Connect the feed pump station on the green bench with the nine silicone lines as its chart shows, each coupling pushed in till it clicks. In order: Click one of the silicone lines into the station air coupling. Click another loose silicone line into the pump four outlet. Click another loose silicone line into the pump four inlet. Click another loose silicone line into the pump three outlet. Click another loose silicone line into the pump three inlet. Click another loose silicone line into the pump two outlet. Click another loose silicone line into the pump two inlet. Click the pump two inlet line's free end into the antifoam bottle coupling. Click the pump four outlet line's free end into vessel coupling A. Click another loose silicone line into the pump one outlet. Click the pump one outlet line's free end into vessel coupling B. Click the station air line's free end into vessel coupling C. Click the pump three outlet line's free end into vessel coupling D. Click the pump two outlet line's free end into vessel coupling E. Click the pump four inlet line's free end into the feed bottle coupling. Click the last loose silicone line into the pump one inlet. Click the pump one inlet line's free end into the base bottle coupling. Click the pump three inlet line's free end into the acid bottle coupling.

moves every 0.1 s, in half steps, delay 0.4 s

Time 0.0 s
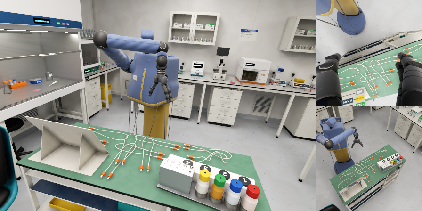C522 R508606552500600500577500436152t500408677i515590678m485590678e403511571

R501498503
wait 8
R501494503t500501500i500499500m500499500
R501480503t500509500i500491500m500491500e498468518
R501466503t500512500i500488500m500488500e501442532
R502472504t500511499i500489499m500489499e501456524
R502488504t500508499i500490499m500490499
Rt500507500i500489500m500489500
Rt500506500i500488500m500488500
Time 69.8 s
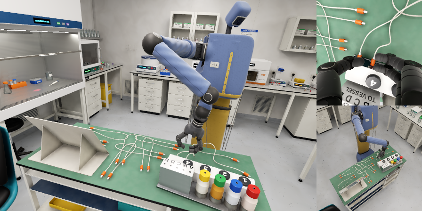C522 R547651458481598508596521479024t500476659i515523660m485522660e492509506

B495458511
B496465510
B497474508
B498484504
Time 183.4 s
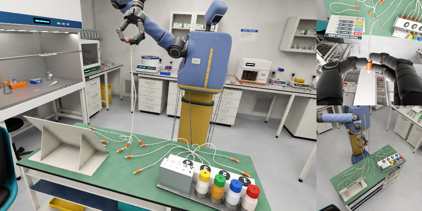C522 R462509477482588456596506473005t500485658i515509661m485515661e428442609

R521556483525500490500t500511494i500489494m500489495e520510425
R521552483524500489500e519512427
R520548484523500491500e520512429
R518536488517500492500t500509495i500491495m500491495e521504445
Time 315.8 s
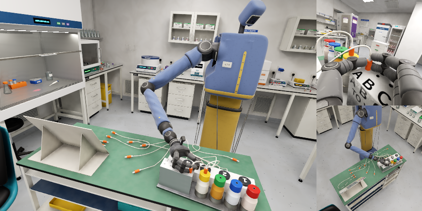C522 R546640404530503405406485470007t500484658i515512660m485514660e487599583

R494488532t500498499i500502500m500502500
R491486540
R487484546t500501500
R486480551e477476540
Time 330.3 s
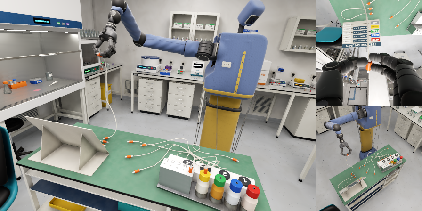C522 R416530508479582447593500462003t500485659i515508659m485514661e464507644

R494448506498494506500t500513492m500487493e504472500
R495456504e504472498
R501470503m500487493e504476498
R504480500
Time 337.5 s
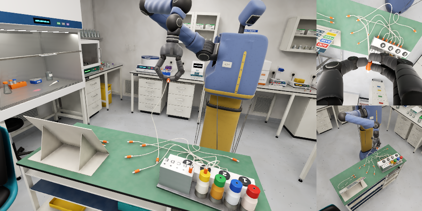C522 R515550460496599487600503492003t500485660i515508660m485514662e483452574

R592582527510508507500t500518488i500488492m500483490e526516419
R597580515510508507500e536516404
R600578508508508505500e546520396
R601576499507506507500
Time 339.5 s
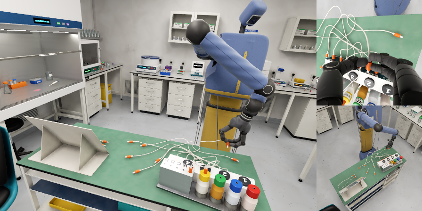C522 R609637453474596511592528474003t500485660i515508660m485514662e549491483

R497566438497500501500e536554488
R488542449
R492522468
R494508487
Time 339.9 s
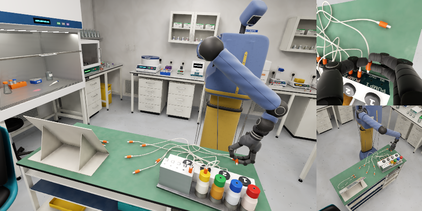C522 R621658442473596512592529473003t500485660i515508660m485514662e567509475

R497500498t500516489i500489493m500484491
Rt500513492i500491495m500486493
hold
R502498501498500499500
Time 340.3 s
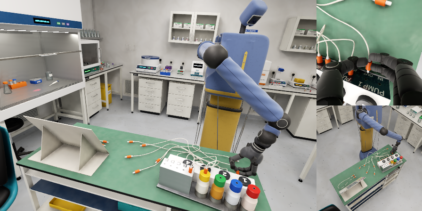C522 R619667433473595512591530472003t500485660i515508660m485514662e573517473

hold
hold
R501500498496504502500
R499502494495508504500
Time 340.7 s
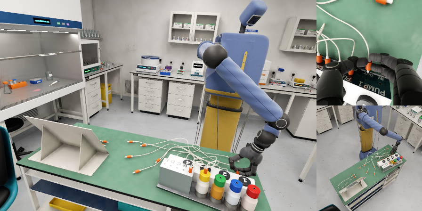C522 R618667432473596511592529472003t500485660i515508660m485514662e573517473

R497502491
R495498485499502502500
R494498484
R495498485
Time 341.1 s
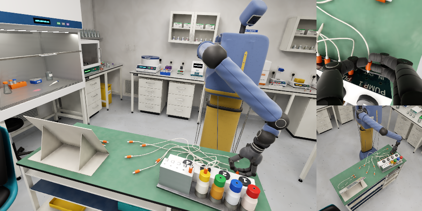C522 R618667432473596510591529471003t500485660i515508660m485514662e572518473

R498498489
R497496491
R497496491t500514491
R494496487t500516490i500489494m500485492
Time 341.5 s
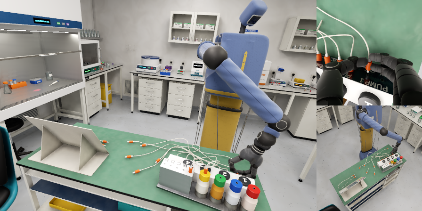C522 R617668429472595509590530468003t500485660i515508660m485514662e573519473

Rt500517489i500488493m500483491
Rt500518488i500488492m500483490
hold
hold
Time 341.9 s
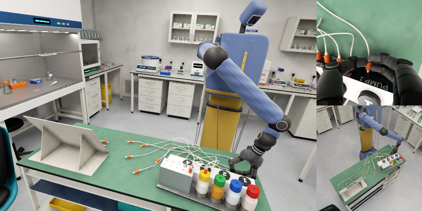C522 R617668428472595509590530468003t500485660i515508660m485514662e574519473

R500498500
R505496510
R506498513
R506496509t500515490i500490494m500485492
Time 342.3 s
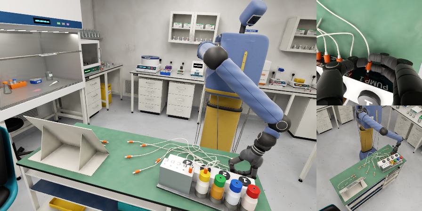C522 R616668428472596509590530468003t500485660i515508660m485514662e574519473

R504492505t500513492i500491495m500486493
R502490501
R501494498
R502496497e507498497
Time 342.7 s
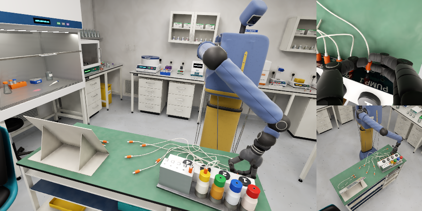C522 R617668429472595509590530468003t500486660i515508660m485514662e573519473

R500498496
R499498494
R497500493
R498498492
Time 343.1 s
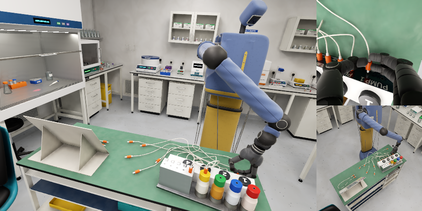C522 R617667429472596509590530468003t500485660i515508660m485514662e573518473

Rt500515490i500490494m500485492
R497498491t500517489i500489493m500484491
Rt500518488i500487492m500483490
hold
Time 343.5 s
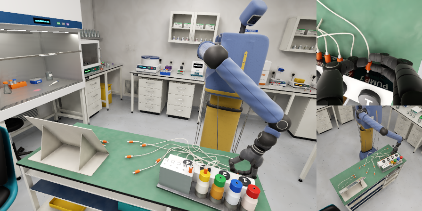C522 R617667428472595509590530468003t500485660i515508660m485514662e574518473

hold
R500496500
R503496509
R508498517
R510498521t500515490i500490494m500485492
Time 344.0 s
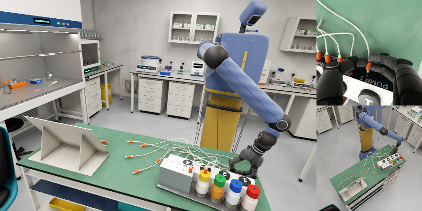C522 R617667428472596509590530468003t500485660i515508660m485514662e574518473

R510496518t500513492i500491495m500486493
R507496512
hold
hold
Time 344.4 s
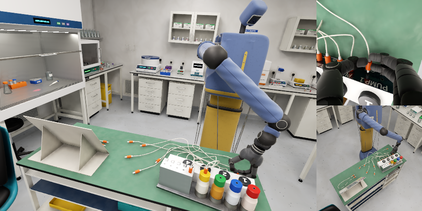C522 R617667429472596509590530468003t500485660i515508660m485514662e573518473

R502498501
hold
R502496501498502499500
R502496501486500496500
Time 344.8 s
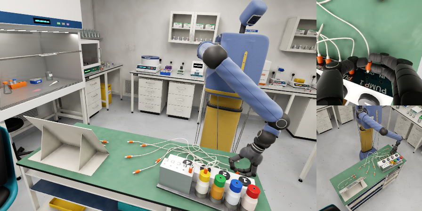C522 R618667431472595509590530468003t500485660i515508660m485514662e573518473

R500496500474500493500
R499496497480500494500t500514491i500491494m500486492
R498498496
R498498492e503498499
R498498489
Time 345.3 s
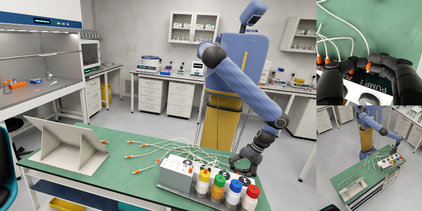C522 R618667431473596505590527467003t500485660i515508660m485514662e570517474

R500498488
R499498490
R497496491
R497496493
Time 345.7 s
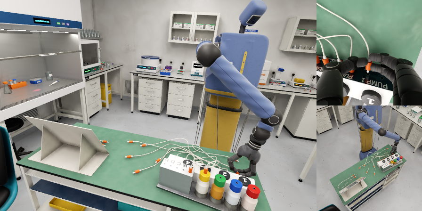C522 R617667430475597497591522464003t500485660i515508660m485514662e566516475

hold
R501498498t500516489i500489493m500484491
Rt500517488i500488492m500483490
Rt500518488
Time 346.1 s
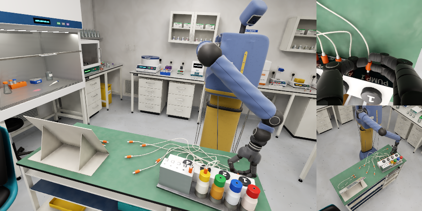C522 R617667427475597497591522464003t500485660i515508660m485514662e566516475

hold
hold
R499498494
R497498493
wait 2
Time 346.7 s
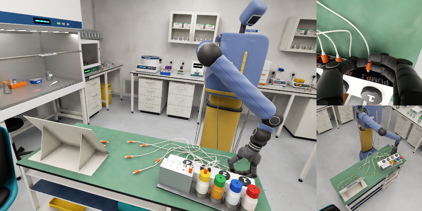C522 R616667427475597497591522465003t500485660i515508660m485514662e566516475

R501498498
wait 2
R499496497500494500500
R496496495502490501500
R495496492502492501500
R496496488
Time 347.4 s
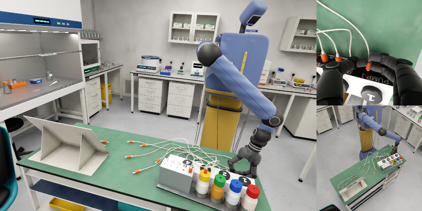C522 R616667426475597497591522465003t500485660i515508660m485514662e566516475

R495496485
R495498482
hold
hold
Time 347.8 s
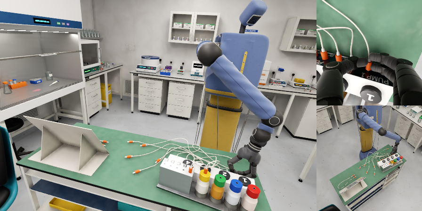C522 R616667426475597497592522469003t500485660i515508660m485514662e566515475

R497496493
R499496497
hold
R501498498
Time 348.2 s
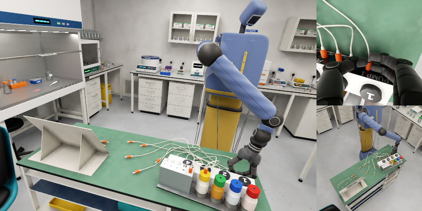C522 R615667425475597497593523470003t500485660i515508660m485514662e566516475

hold
hold
R502498501
R502498504
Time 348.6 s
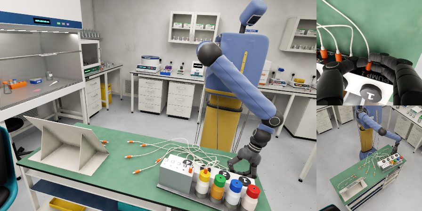C522 R615667425475597497593523470003t500485660i515508660m485514662e566516475

hold
Rt500517489i500489493m500484491
Ri500488493m500483491
Rt500518488i500488492m500483490
hold
Rt500512492i500494495m500489493
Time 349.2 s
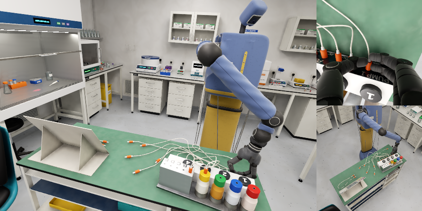C522 R615667425475597496593523469003t500485660i515508660m485514662e566515475

R502498501t500500497i500506498m500500496
Rt500492499i500512500m500508498
R502496501t500490499i500514500m500509498
R505488503t500489500i500511501m500509500
R508480505t500496500m500504501
R513468509i500502501e502476501
R516458513m500499500
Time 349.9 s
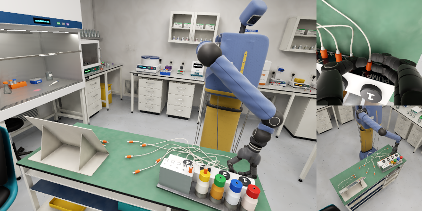C522 R615667425475597497593523470012t500482658i515515659m485517660e566516475

R519450515t500501500
R521448516i500499500
R519452515
R516458513
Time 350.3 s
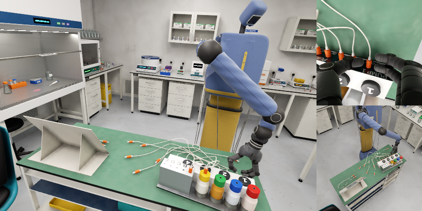C522 R617662426475597496593522470026t500475659i515523660m485524660e566512475

R509474508
hold
hold
hold
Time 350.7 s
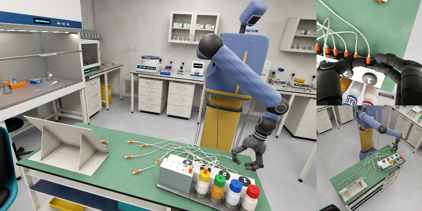C522 R620653429476597496593522470024t500476659i515523660m485523660e566505476

hold
hold
R495490516e491490503
R483478530e472478510
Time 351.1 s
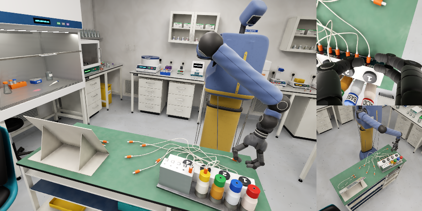C522 R621650429475597496593522470024t500476659i515523660m485523660e566503476

R464464553502502497500e441470521
R448456573503506495500e412466533
R427456584503508492500e391464546
R411462583503508492500
R400474573504508493500
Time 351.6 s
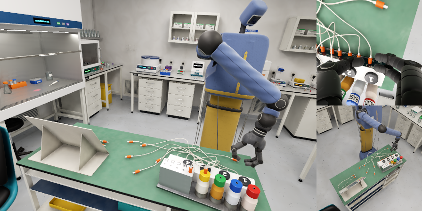C522 R620649431475597496593522470024t500476659i515523660m485523660e563501477

R395482566504508493500e379484569
R392490561504508493500e382488576
R389492557503510495500e386494581
R387496549502510494500e389500587
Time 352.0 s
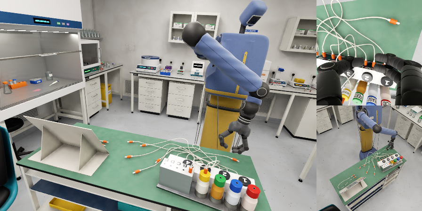C522 R605639449480598498592518466024t500476658i515523660m485523660e541493487

R383498541502508494500e391502594
R377502535502508494500e398506598
R379506529502508494500e408510598
R378510519499508494500e419510595
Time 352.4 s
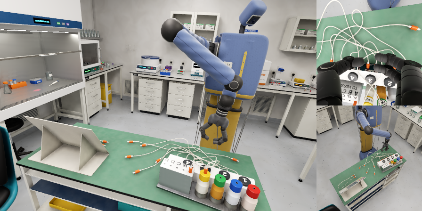C522 R584637461485599500591514461024t500476659i515522660m485523660e516490503

R379512514499508494500
R380514513499508494500
R379516510499508494500
R386526495498508496500e441568581
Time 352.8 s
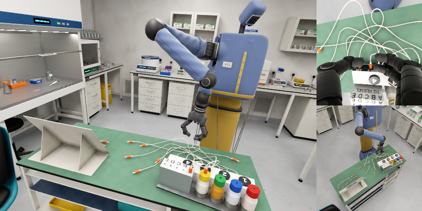C522 R555638470491600502589509455024t500476659i515522660m485523660e494490524

R395536478498508496500e454588561
R413540451498508496500e482568517
R436534425497506498500
R464520431498504499500
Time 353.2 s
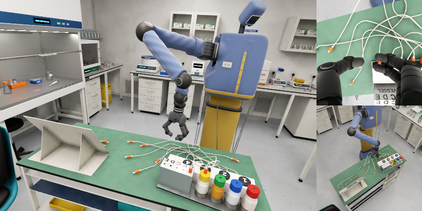C522 R528642473496600502586504450024t500476659i515522660m485523660e480494544

R484512454497504501500
R497502479
hold
hold
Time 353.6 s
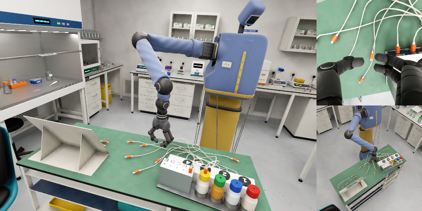C522 R509649466500600501584501445024t500476659i515522660m485523660e475507549

R502498501500500500500
hold
hold
R504496500
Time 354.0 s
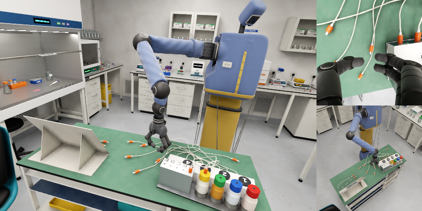C522 R505652458500600500583500444024t500476659i515522660m485523660e476510546

hold
R503494502
hold
hold
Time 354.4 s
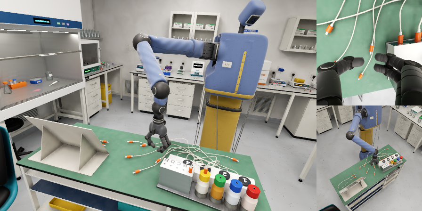C522 R505652457500600500583500444024t500476659i515522660m485523660e476510546

hold
R501500503499492502500
R495504504499480502500
R488510504497464501500e496512507
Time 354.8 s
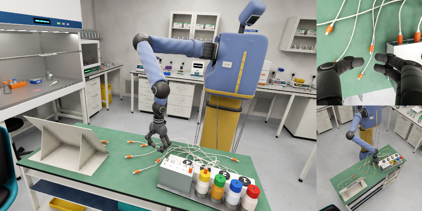C522 R505652458500600500583500444024t500476659i515522660m485523660e476510546

R482516505496450502500e490526515
R480524506495442504500e493520510
R484526502495440504500e496526507
R500520496497438505500e498532499
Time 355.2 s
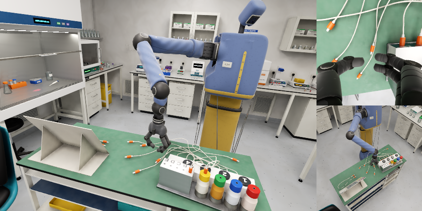C522 R504653458500600500588500452024t500476659i515522660m485523660e476509546

R515516491498438506500
R528510487498438506500e506516483
R531516489498436506500e507528485
R521518490497438505500
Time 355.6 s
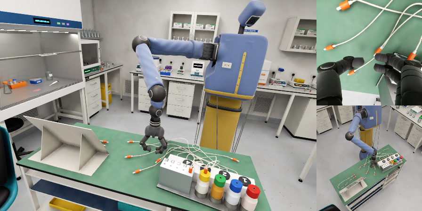C522 R500659458498600497600501494024t500476659i515522660m485523660e475513548

R510528495498438506500e505526489
R505530496498440506500
R503534499498448506500
R500530500500464504500e504526493
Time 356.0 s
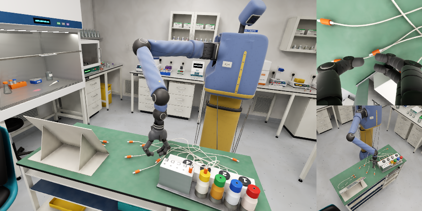C522 R505663455496600495591505541024t500476659i515522660m485523660e476517546

R500524500501482503500
R502514501
hold
hold
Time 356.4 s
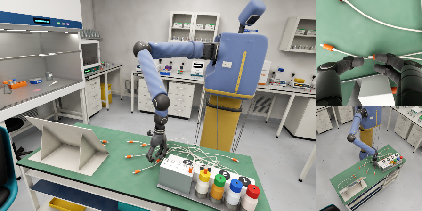C522 R505670454495600493567509574024t500476659i515522660m485523660e477521543

hold
hold
R503500499
R503504499
R502504501
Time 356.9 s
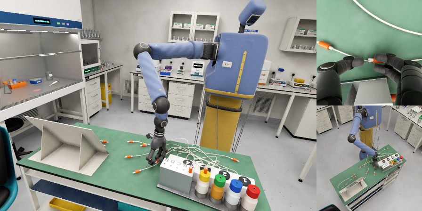C522 R505673454494600493563509577024t500476659i515522660m485523660e477524543

R502504501
R502504501
R503504502
R502504501
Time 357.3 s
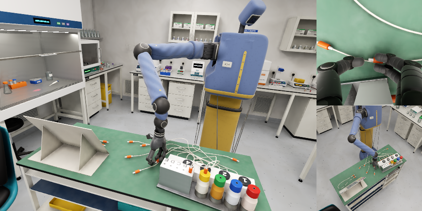C522 R505674454494600493563509577024t500476659i515522660m485523660e478524542

R502496501
Ri500501501m500501502
hold
hold
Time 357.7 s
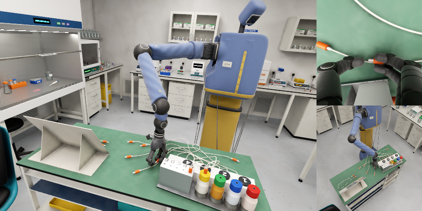C522 R505675454494600494563509577023t500476659i515522660m485522659e478525542

hold
hold
R490500508m500501500
R477500514i500501500
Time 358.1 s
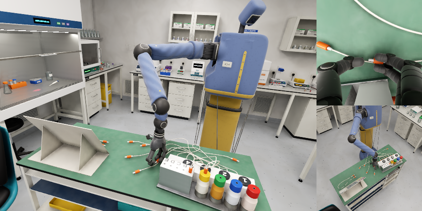C522 R505675454494600494563509577024t500476659i515522660m485522660e478525542

R470500516
R469500515
R467500517
R471498515
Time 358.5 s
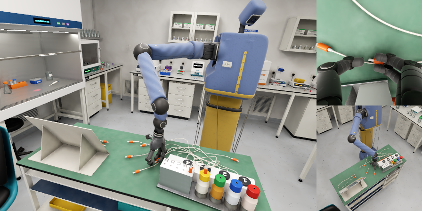C522 R503675455494600494563509577023t500476659i515522660m485522660e477525543

R483498511m500502502
R494494506
R501484503
R503474502499502502500
